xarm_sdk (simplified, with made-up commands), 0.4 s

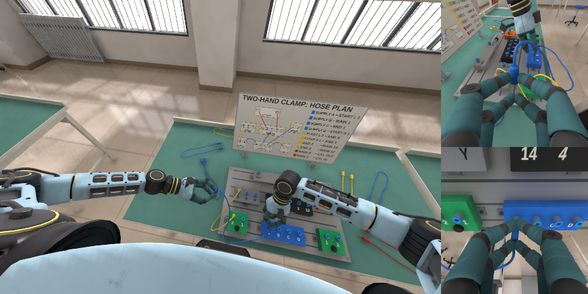R 279 -172 92, -37 0 -93, 0 -100 0, 0, tips 19 -2 130, 19 8 132, -19 6 131, -19 -6 133. L 314 86 178, 12 -89 -44, -99 -14 0, 6, tips 18 10 130, 19 -11 130, -19 -4 132, -19 6 132. Base. Camera 125 15 767, 58 11 -81, 18 -98 0
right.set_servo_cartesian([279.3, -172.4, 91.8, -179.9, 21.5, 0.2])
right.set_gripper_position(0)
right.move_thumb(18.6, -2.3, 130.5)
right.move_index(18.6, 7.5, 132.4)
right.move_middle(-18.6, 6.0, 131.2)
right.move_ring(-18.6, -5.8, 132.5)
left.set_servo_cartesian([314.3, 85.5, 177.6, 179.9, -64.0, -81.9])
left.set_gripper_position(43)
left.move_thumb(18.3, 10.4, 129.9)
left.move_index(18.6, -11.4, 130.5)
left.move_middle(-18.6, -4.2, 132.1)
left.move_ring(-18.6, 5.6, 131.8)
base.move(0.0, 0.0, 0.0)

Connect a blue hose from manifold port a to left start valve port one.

right.set_servo_cartesian([278.7, -177.6, 83.4, -180.0, 21.4, 0.2])
right.move_thumb(18.6, 3.7, 128.0)
right.move_index(18.6, -4.4, 126.4)
right.move_middle(-18.6, -4.8, 126.8)
right.move_ring(-18.6, 7.1, 126.5)
left.set_servo_cartesian([314.3, 85.2, 177.7, 179.9, -63.9, -81.9])
left.set_gripper_position(0)
left.move_thumb(18.4, -7.1, 121.4)
left.move_index(18.6, 15.6, 115.6)
left.move_middle(-18.6, 26.2, 111.5)
left.move_ring(-18.6, -23.5, 112.3)
base.move(-0.2, 0.2, 0.0)
